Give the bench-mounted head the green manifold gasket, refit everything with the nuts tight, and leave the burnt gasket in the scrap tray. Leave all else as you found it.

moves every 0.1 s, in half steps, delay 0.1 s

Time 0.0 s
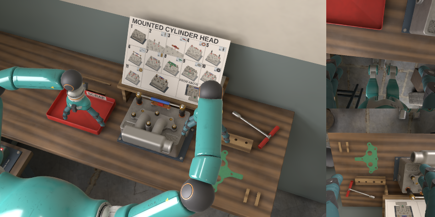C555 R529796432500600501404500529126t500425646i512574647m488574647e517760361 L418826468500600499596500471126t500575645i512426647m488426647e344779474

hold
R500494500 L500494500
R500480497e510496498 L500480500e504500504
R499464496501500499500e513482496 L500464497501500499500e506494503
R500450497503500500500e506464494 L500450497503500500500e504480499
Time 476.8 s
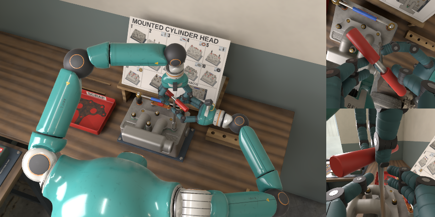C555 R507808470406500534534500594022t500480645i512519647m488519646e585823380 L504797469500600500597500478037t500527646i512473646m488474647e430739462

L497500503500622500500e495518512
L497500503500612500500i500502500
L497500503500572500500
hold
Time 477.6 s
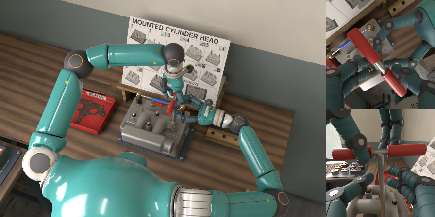C555 R507809470406500534534500594022t500480645i512519647m488519646e585823380 L503798470500600500556500417036t500527646i512474647m488474647e429743464

L503494497500404500500
L505480496500384500500i500499500
L505466496500380500500e507460473
L506470498500380500500
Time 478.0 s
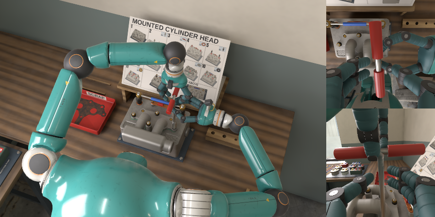C555 R507809470406500534534500594022t500480645i512519647m488519646e585823380 L504793469500600500598500481036t500527646i512474647m488474647e430737460

L506480500500380500500
L507490502500378500500
L505496503500378500500
L503500503500380500500
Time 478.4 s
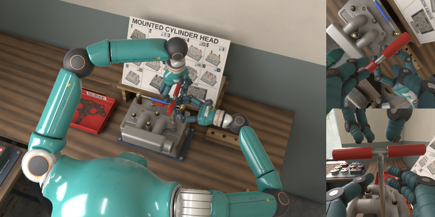C555 R507809470406500534534500594022t500480645i512519647m488519646e585823380 L506791469500600500575500566036t500527646i512474647m488474647e432732456

L504500505502380499500e511474474
L502500506502380499500
L501500504500378500500
L500502506500378500500
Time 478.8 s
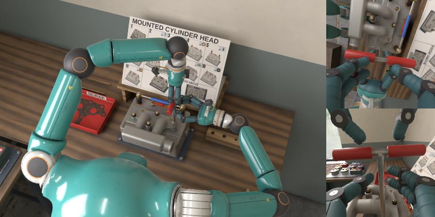C555 R507808470406500534534500594022t500480645i512519647m488519646e585823380 L506791470500600500496500600036t500527646i512474647m488474647e434727451

L498500507500380500500
L497498505500380500500
L497504503500386500500
L499526502500428500500
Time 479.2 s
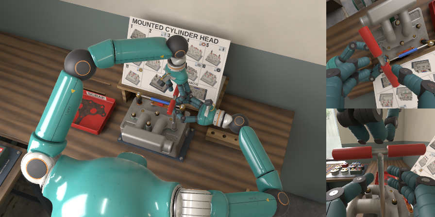C555 R507809470406500534534500594022t500480645i512519647m488519646e585823380 L506791472500600500420500560036t500527646i512474647m488474647e436723446

L498546501500484500500e504504501
L500536500500546500500
L503512497500596500500
L503500495500618500500
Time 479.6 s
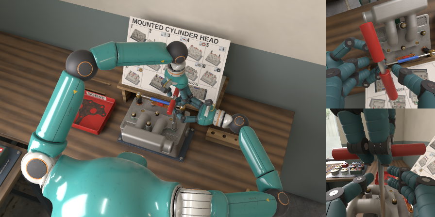C555 R507809470406500534534500594022t500480645i512519647m488519646e585823380 L506798471500600500447500585036t500527646i512474647m488474647e436726449

L503500495500620500500
L500500494500620500500
L500500494500622500500e490520522
L498500494500622500500i500501500
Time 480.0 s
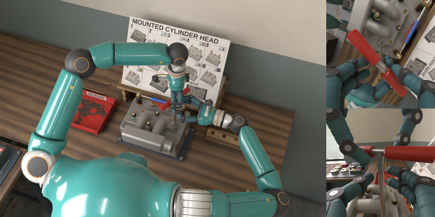C555 R507808470406500534534500594022t500480645i512519647m488519646e585823380 L506798470500600500522500597037t500527646i512473647m488474647e433731454

L498500494500620500500
L495502497498620501500
L495498497500622500500e492516517
L495500497500622500500
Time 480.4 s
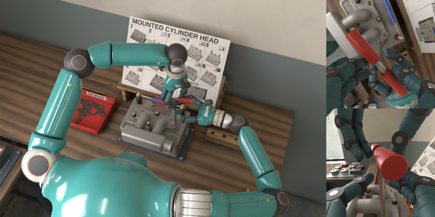C555 R507809470406500534534500594022t500480645i512519647m488519646e585823380 L505798469500600500590500543037t500527646i512473647m488474647e431735458

L495500497501620502500
L494500500501622502500i500502499
L494500502500622500500
L495500504500622500500
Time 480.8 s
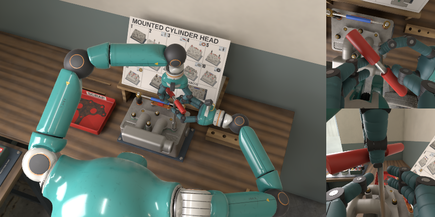C555 R507809470406500534534500594022t500480645i512519647m488519646e585823380 L504798469500600500590500456037t500527646i512474646m488474647e429740462

L495498504500604500500i500502500e495514510
L498498501500522500500
L503494497500432500500
L505480496500388500500i500500501
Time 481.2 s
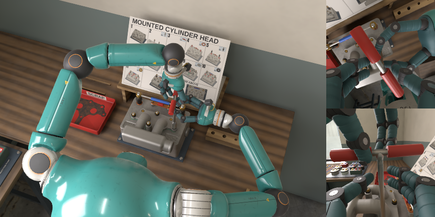C555 R507808470406500534534500594022t500480645i512519647m488519646e585823380 L504797469500600500580500440036t500527646i512475646m488474647e429741463

L506468498500380500500i500499500
L506470498500378500500e509464473
L506480500500378500500e509466473
L507490502500380500500
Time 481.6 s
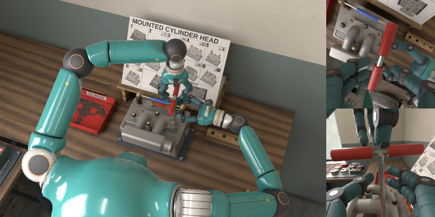C555 R507809470406500534534500594022t500480645i512519647m488519646e585823380 L505791469500600500597500526036t500527646i512474646m488474647e431733457

L505498503500380500500
L505498503502378499500
L504500505502380499500
L502500506499380498500
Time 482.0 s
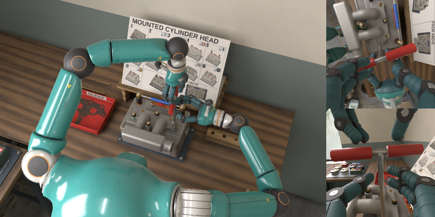C555 R507808470406500534534500594022t500480645i512519647m488519646e585823380 L506791470500600500540500592036t500527646i512474646m488474647e433729453

L502500506499378498500e509476474
L500500506500378500500
L499498504500380500500
L497500505500380500500
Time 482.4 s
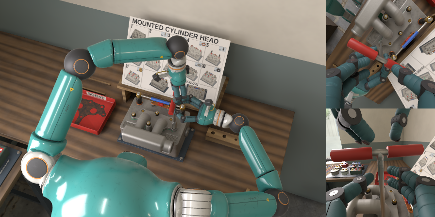C555 R507809470406500534534500594022t500480645i512519647m488519646e585823380 L506791471500600500453500588036t500527646i512474646m488474647e435725448

L495500505500388500500
L497500503500428500500
hold
hold
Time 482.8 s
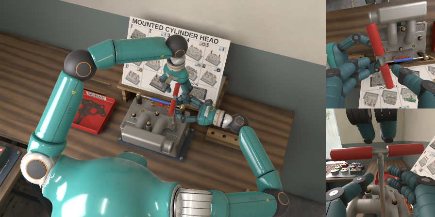C555 R507809470406500534534500594022t500480645i512519647m488519646e585823380 L505791472500600500414500551036t500527646i512474646m488474647e436723445

hold
L500526500500500500500
L500548500500508500500
L502538499500550500500
